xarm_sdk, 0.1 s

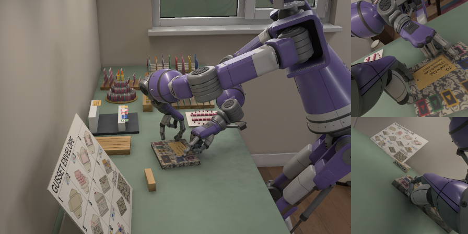R 378 198 -3, 28 28 -92, 67 63 40, 0, tips 33 78 94, 29 112 121, 5 40 64, -10 38 59. L 489 134 36, 15 11 -98, 81 55 19, 39, tips 15 -20 124, 24 -73 125, 6 -74 125, -10 -40 66. Base. Camera 132 1612 730, 21 -90 -37, -98 -22 -1
right.set_servo_cartesian([377.6, 198.4, -3.4, 156.7, -0.9, 133.7])
right.set_gripper_position(0)
right.move_thumb(33.0, 78.4, 94.2)
right.move_index(28.9, 111.6, 120.6)
right.move_middle(5.2, 39.7, 64.3)
right.move_ring(-9.7, 38.0, 59.0)
left.set_servo_cartesian([489.2, 134.4, 36.3, 169.2, -0.2, 124.1])
left.set_gripper_position(348)
left.move_thumb(14.7, -19.6, 124.4)
left.move_index(23.7, -73.5, 125.3)
left.move_middle(6.4, -74.4, 125.2)
left.move_ring(-9.7, -39.9, 65.8)
base.move(0.0, 0.0, 0.0)

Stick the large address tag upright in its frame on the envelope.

right.set_servo_cartesian([378.7, 194.9, -17.7, 160.2, -0.1, 133.2])
right.move_thumb(33.0, 78.4, 95.0)
right.move_index(25.9, 86.1, 126.6)
right.move_middle(5.2, 39.7, 64.2)
right.move_ring(-9.7, 38.0, 59.1)
left.set_servo_cartesian([488.1, 138.0, 34.3, 169.2, -0.3, 124.1])
left.set_gripper_position(356)
left.move_thumb(15.5, -19.9, 124.5)
left.move_index(24.7, -74.6, 125.5)
left.move_middle(6.7, -74.9, 125.6)
left.move_ring(-9.8, -40.6, 65.6)
